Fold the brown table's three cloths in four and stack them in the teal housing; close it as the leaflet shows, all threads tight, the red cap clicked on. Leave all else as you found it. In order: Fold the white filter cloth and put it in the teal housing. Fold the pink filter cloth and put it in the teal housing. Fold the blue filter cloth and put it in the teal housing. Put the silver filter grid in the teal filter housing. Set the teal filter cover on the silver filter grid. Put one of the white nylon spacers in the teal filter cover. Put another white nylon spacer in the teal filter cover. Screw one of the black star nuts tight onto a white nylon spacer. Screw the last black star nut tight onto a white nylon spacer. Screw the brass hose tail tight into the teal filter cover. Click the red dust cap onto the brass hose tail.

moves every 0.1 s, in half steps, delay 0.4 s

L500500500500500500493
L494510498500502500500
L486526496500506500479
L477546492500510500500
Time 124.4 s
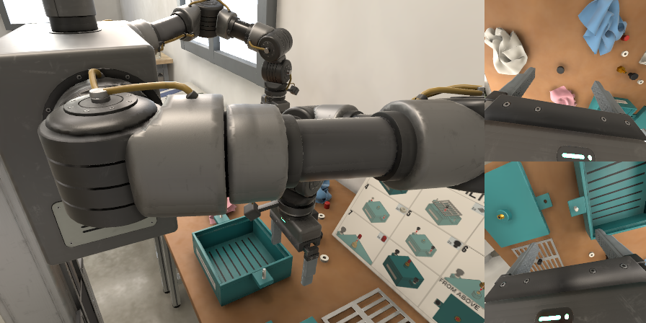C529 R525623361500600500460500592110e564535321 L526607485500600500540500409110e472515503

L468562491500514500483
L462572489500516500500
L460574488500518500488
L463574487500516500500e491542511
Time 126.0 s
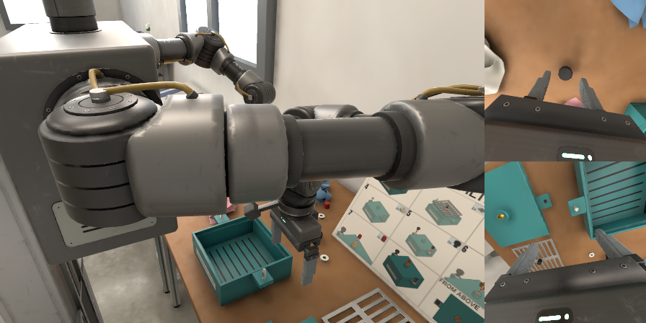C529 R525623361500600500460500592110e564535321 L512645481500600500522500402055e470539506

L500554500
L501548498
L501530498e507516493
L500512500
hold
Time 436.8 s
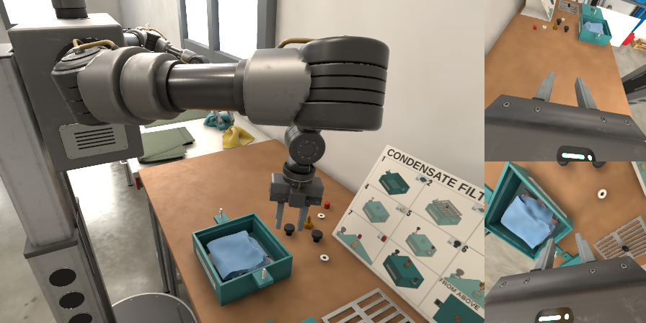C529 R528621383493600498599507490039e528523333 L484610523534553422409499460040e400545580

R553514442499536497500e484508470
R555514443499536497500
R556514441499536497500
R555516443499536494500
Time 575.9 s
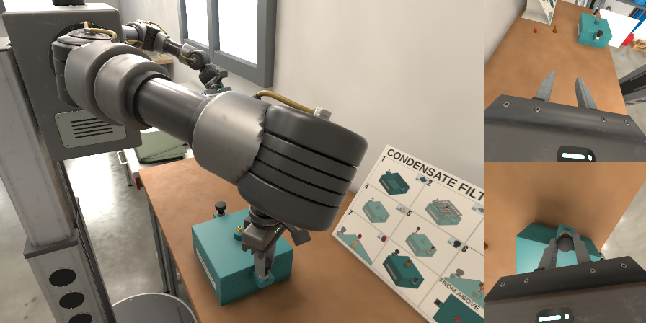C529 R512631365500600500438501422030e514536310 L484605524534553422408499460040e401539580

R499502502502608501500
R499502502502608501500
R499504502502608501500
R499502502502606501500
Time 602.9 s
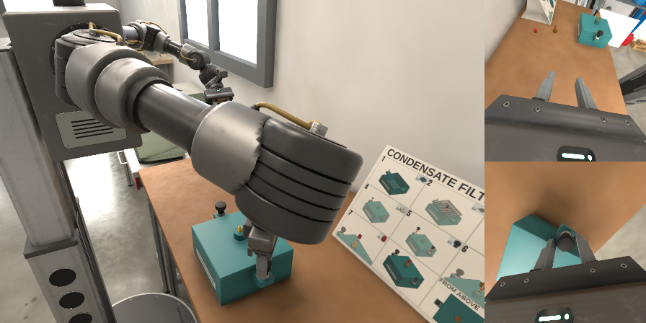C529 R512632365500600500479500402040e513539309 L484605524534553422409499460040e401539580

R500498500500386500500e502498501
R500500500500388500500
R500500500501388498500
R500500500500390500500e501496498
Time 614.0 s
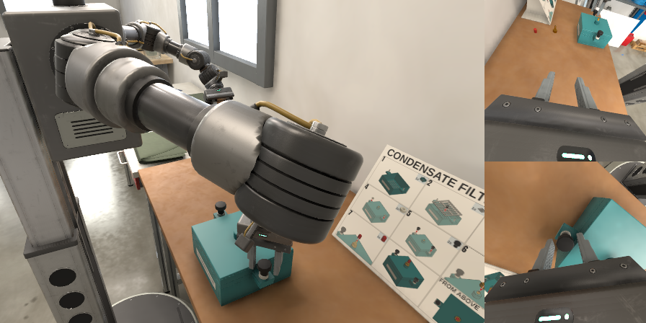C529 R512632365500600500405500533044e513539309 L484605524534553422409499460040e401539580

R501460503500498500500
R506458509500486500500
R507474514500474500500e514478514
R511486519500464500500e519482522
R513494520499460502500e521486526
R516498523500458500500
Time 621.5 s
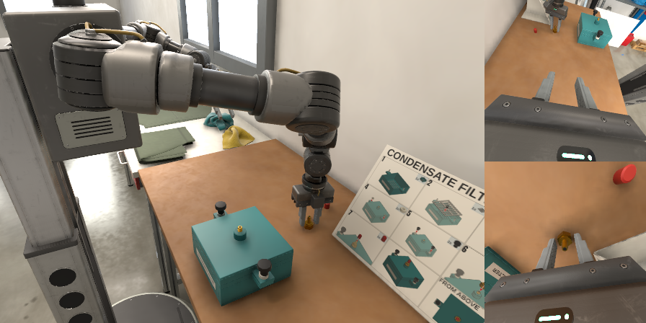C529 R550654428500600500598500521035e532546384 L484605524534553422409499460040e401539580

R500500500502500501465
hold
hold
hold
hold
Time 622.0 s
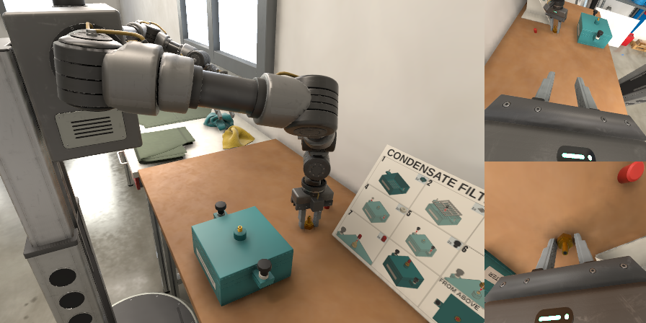C529 R550656428500600500598500521035e532547385 L484605524534553422409499460040e401539580

hold
R500494500 L500496500
R500482500e500482500 L500482500e500482500
R500464500e500464500 L500464500e500464500
R500448500e500450500 L498450499e500452500
R498442499e501446498 L498444499e497450501
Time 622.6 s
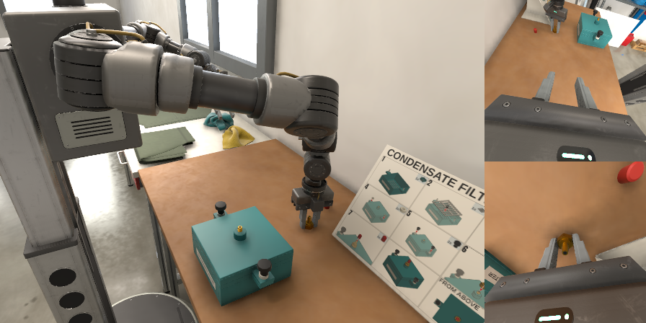C529 R550656428499600500598500521029e532547384 L484605524534553422409499460040e401539580

R498442499e501444498 L498444499e497448501
R500452500e500450500 L500452500e500452500
R500468500e498464503 L500468500e503460499
R500484500 L500484500
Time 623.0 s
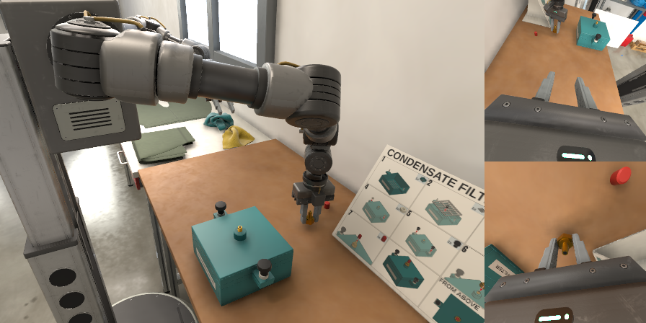C529 R550649428499600500598500521029e532538384 L484597524534553422408499460040e401530580

L500496500
R500500500
hold
hold
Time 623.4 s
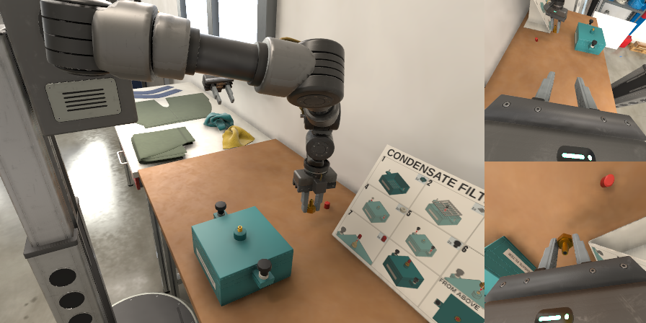C529 R550640428500600500598500521029e532531384 L484589524534553422409499460040e401523580

R498496499
R488490492
R479480484
R468468476
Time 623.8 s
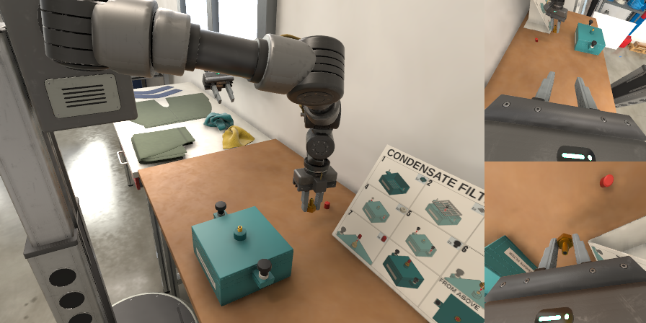C529 R550640428499600500598500521029e532531384 L484589524534553422408499460040e401523580

R458460470
R453456466498498499500
R453456466
R453456466
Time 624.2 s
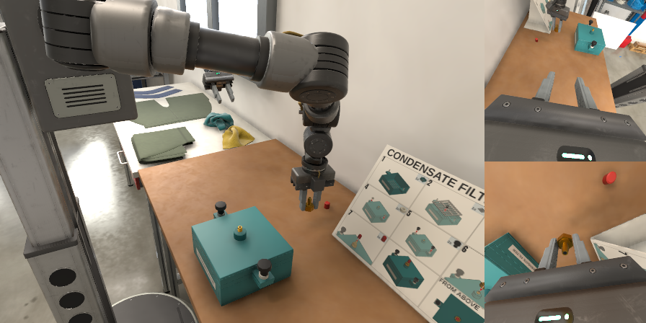C529 R547638426500600501598500521029e533529382 L485589524534553422408499460040e401523580

R453458466
R451460465
R448468463
R444482461
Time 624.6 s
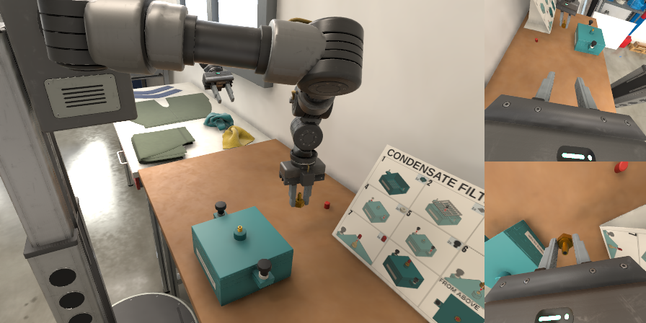C529 R538629420501600500598499522029e535523372 L484589524534553422408499460040e401523580

R441494459
R439500458
R442500457e496502473
R441500459e497502476
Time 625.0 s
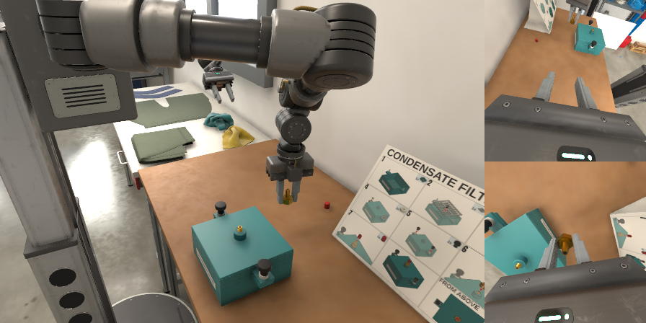C529 R528622413501600500598499522029e535518364 L484589524534553422408499460040e401523580

R441498459e497504476
R439500458e494512479
R443500460e497510479
R446500462
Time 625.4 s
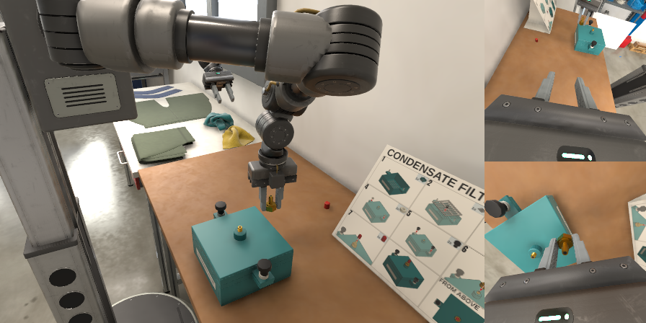C529 R516621404501600500598499522029e534518357 L485589524534553422408499460040e401522580

R453502466
R464508474
R477514485e494526491
R488512492e494524491
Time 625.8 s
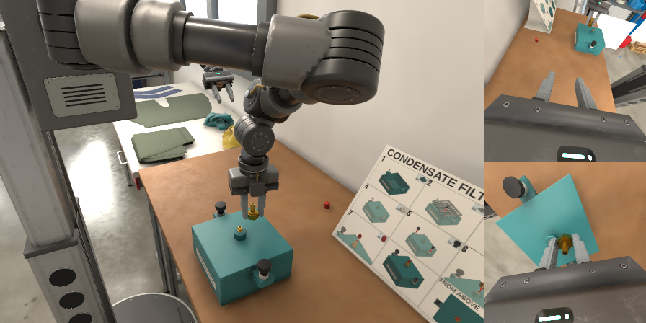C529 R505622396500600500598500522029e534520353 L484589524534553422408499460040e401522580

Re497510498
hold
hold
hold
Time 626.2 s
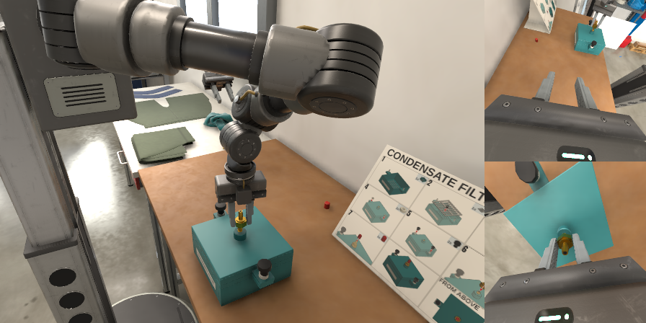C529 R498623391500600500598500522029e533523350 L484589524534553422409499460040e401522580

R500500500
R500502500
R502504501
R501506503
R499506502502502501500
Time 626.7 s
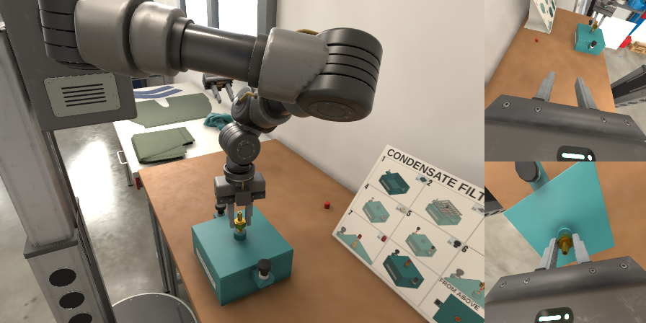C529 R498624391500600500598500522029e532525350 L484589524534553422409499460040e401522580

R499506502
R500506500
R500506500
R500498500
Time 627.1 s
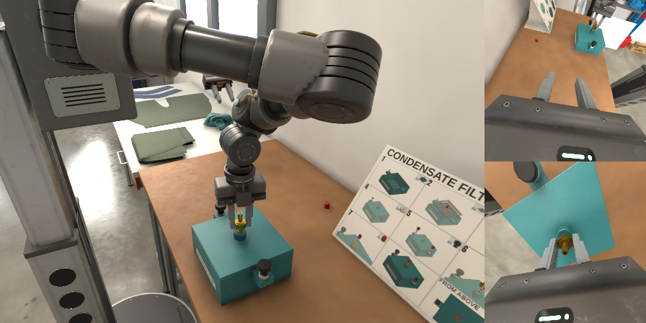C529 R498625392500600500598500522029e532525350 L484589524534553422409499460040e401522580

hold
hold
hold
hold
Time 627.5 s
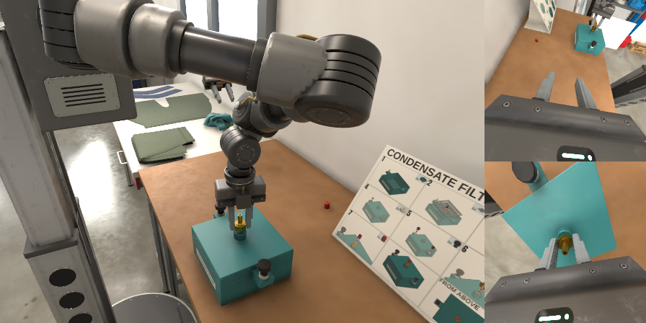C529 R498626392500600500598500521029e532526349 L484589524534553422409499460040e401522580

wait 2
R500502500
hold
R500504500
R500504500500504500500
R500504500500524500500
R500502500500548500500
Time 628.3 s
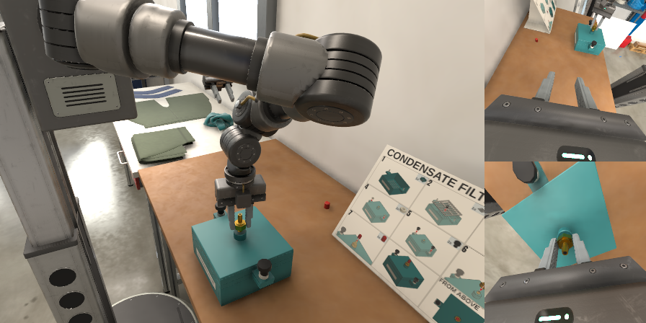C529 R498626392500600500598500521029e532526349 L484589524534553422409499460040e401522580

R500502500498578499500
R500502500498598499500
R500504500500608500500
R500504500500610500500
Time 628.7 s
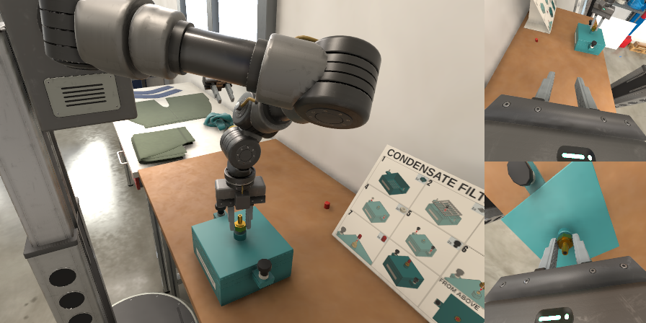C529 R498626392500600501599500511029e532527349 L484589524534553422409499460040e401522580

R500504500500610500500
R500502500500610500500
R500502500500610500500
R500502500500610500500
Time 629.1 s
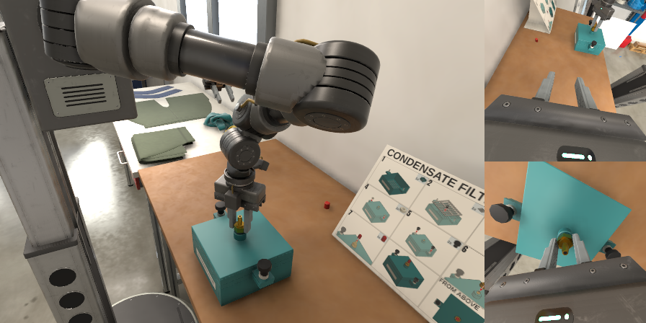C529 R498627392500600500585500447029e532528349 L484589524534553422408499460040e401522580

R500502500500610500500
R500502500500612500500
R500502500500610500500
R500504500500612500500
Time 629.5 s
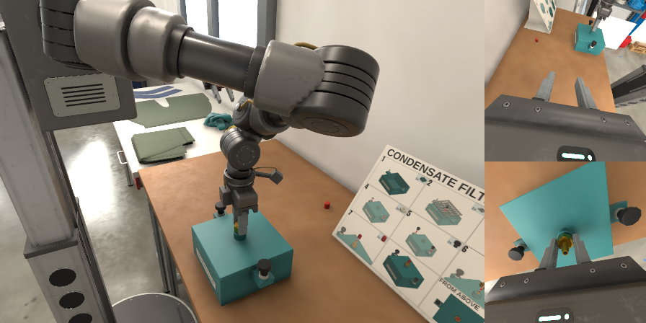C529 R498627391500600500525500403029e531529348 L484589524534553422409499460040e401522580

R500502500500610500500
R500502500500612500500
R500502500500610500500
R502502501500610500500
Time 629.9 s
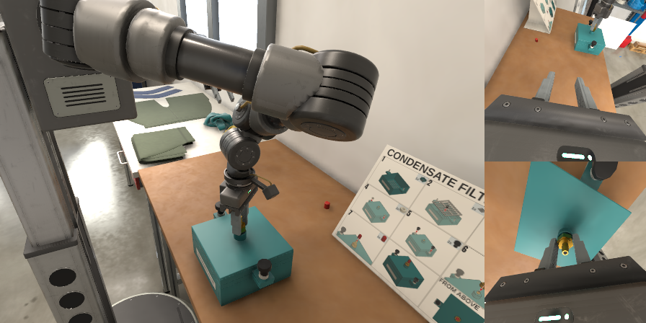C529 R498627391500600500451500413029e531531347 L484589524534553422409499460040e401522580

R502502501500610500500
R502502501500612500500
R502504501500604500500
R502502501500586500500
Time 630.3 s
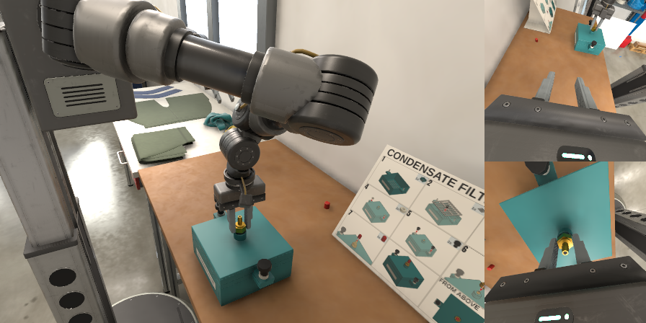C529 R498627391500600500404500471029e530532346 L484589524534553422409499460040e401522580

R502502501500564500500
R502502501500534500500
hold
hold
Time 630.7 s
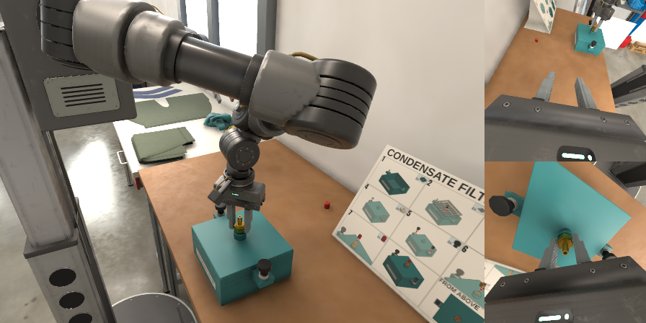C529 R498627391500600500410500543029e530533345 L484589524534553422408499460040e401522580

R500500500500500500510
hold
hold
R500502500500496500500
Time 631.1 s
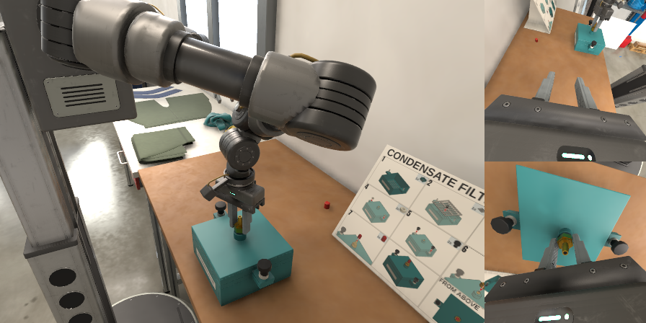C529 R498627391500600500421500561029e530534345 L484589524534553422409499460040e401522580

R500500500500478500500
R500500500500452500500
R500500500500422500500
R500500500500398500500
R500500500500386500500e502496501
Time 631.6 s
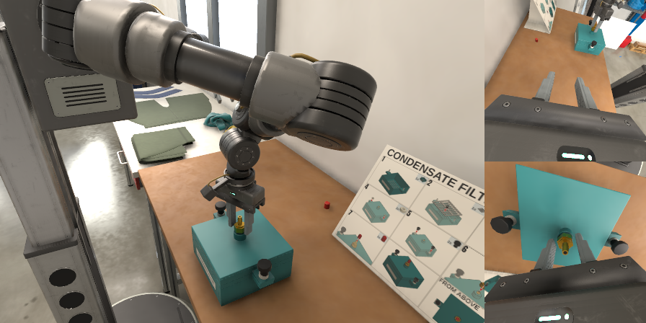C529 R498627392500600500420500561039e530534345 L484589524534553422409499460040e401522580

R500500500500384500500
R500500500500384500500
R500500500500384500500
R498500499500384500500e502498501
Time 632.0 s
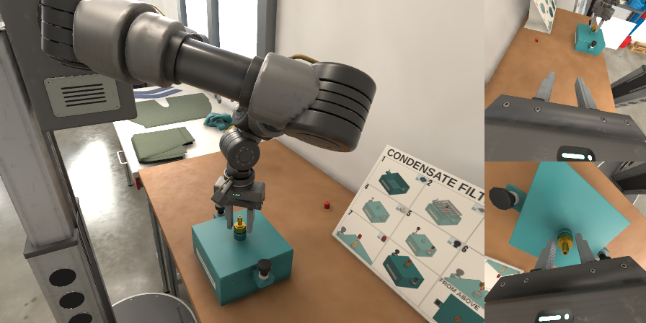C529 R498627392500600500400500507039e529534345 L484589524534553422409499460040e401522580

R498500499500382500500
R500500500500384500500
R500500500500384500500e502496501
R500500500500384500500
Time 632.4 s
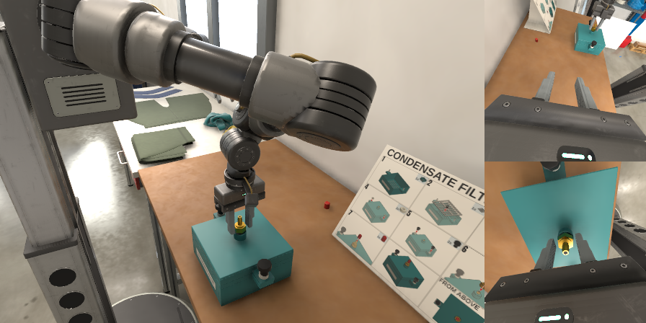C529 R498627392500600500419500441039e529534345 L484589524534553422409499460040e401522580

R500498500500382500500
R500500500500382500500
R500500500502384501500e501496498
R500500500502384501500
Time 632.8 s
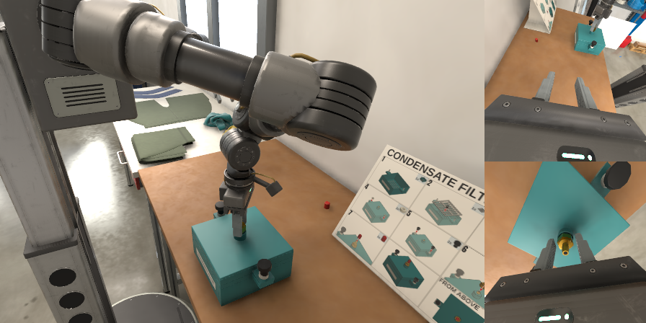C529 R498627391500600500487500401039e530533346 L484589524534553422409499460040e401522580

R500498500501384498500
R498500499500384500500
R500500500500384500500e500498500
R500500500500384500500
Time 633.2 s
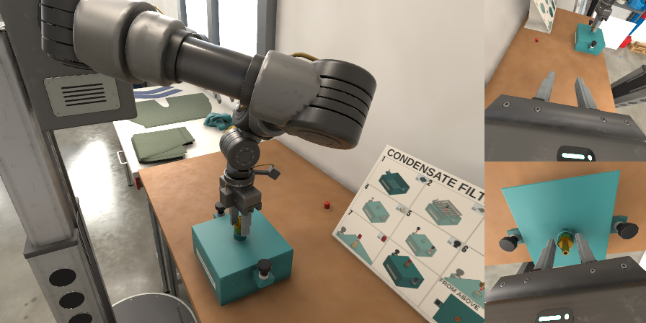C529 R498627392500600500563500422039e530533346 L484589524534553422408499460040e401522580

R500500500500384500500
R498502499500384500500e502498501
R500500500500384500500
R500498500500384500500
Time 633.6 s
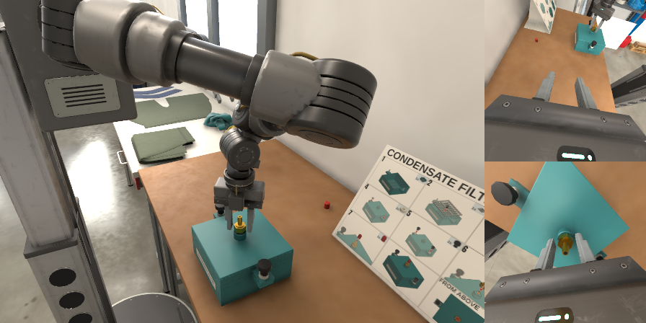C529 R498627392500600500600500491039e530533346 L484589524534553422409499460040e401522580

R500500500500386500500
R500500500500406500500e503496499
R501500498500430500500
R500500500500462500500
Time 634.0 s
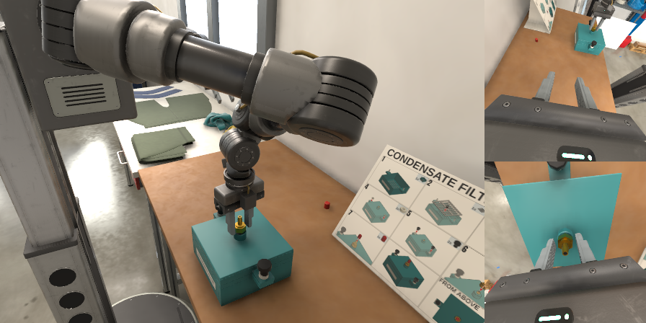C529 R498627392500600500576500565039e530532346 L484589524534553422408499460040e401522580

R500500500500486500500
hold
R500500500500500500461
hold
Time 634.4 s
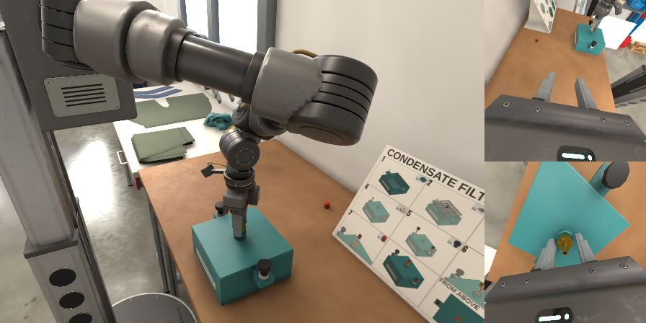C529 R498627391500600500519500598039e530532346 L484589524534553422408499460040e401522580

hold
hold
hold
hold
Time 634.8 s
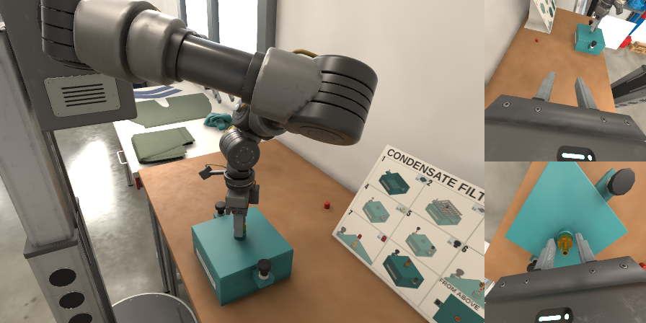C529 R498627391500600500513500599038e530532346 L484589524534553422409499460040e401522580

R500500500502512501500
R500500500502534501500
R500502500500560500500
R500502500500584500500
R500502500500600500500
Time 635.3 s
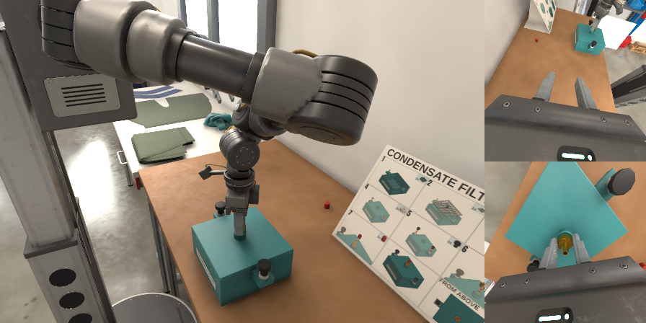C529 R498627391500600500514500599028e530532346 L484589524534553422409499460040e401522580

R500502500500606500500
R499502502500606500500
R499502502500606500500
R499502502500606500500
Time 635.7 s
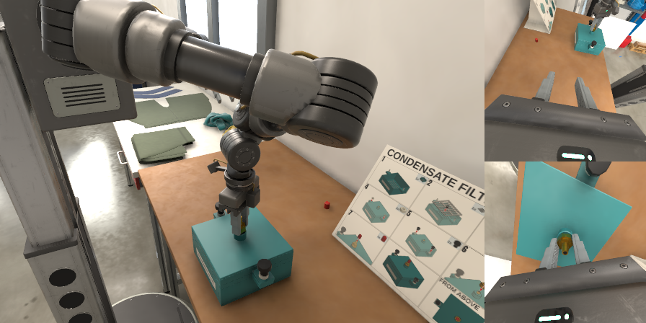C529 R498627391500600500556500583027e530533345 L484589524534553422409499460040e401522580

R499502502500606500500
R499502502500606500500
R500502500500608500500
R500502500500608500500
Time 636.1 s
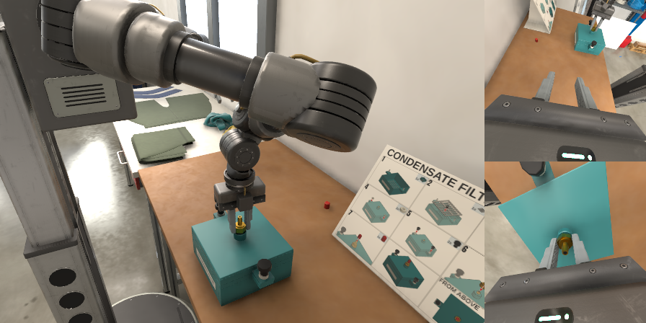C529 R498627391500600500597500525027e529534345 L484589524534553422408499460040e401522580

R500502500500606500500
R500502500500604500500
R500502500500606500500
R502500501502606501500
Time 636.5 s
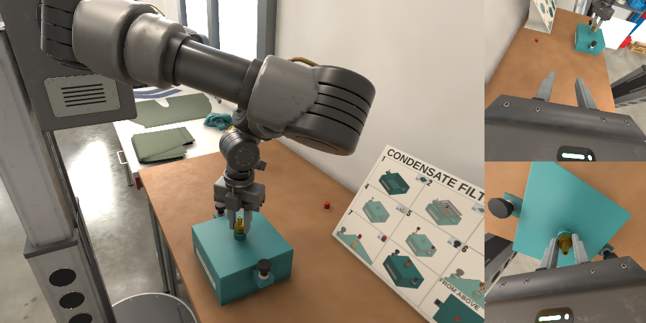C529 R498627391500600500588500453027e529535344 L484589524534553422408499460040e401522580

R502502501502606501500
R500502500500604500500
R500502500500606500500
R500502500502606501500
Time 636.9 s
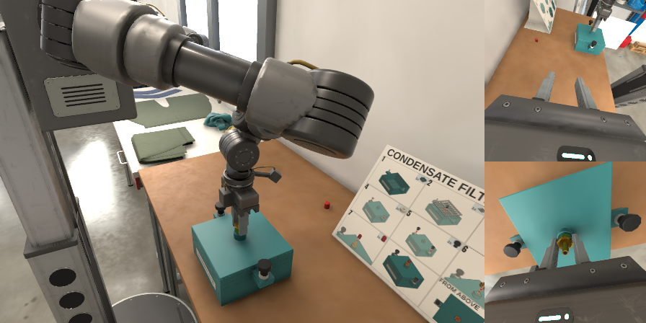C529 R498627391500600500534500406027e529536344 L484589524534553422409499460040e401522580

R500502500502606501500
R500502500500606500500
R500502500500608500500
R500502500502606501500
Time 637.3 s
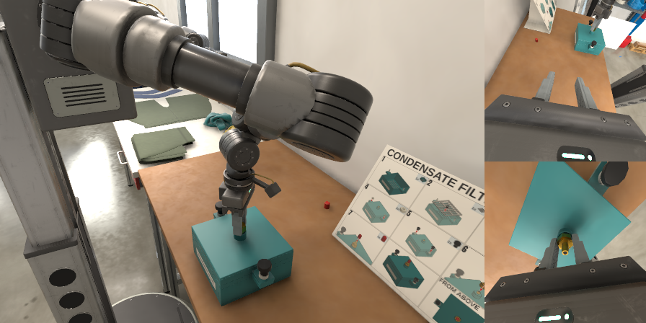C529 R498628391500600500463500407027e528537344 L484589524534553422409499460040e401522580

R500502500500604500500
R500502500500604500500
R500502500500606500500
R500502500500602500500
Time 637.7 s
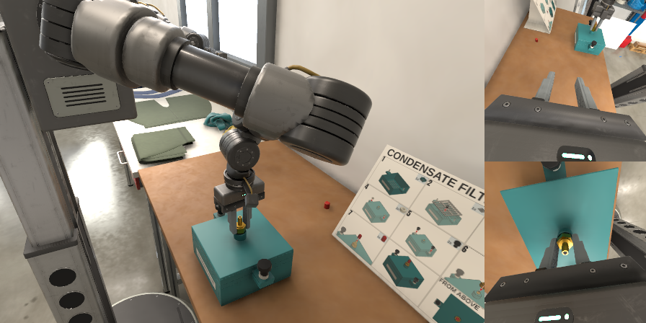C529 R498628392500600500410500456027e528538343 L484589524534553422409499460040e401522580

R500502500500586500500
R500502500500564500500
R500502500500536500500
hold
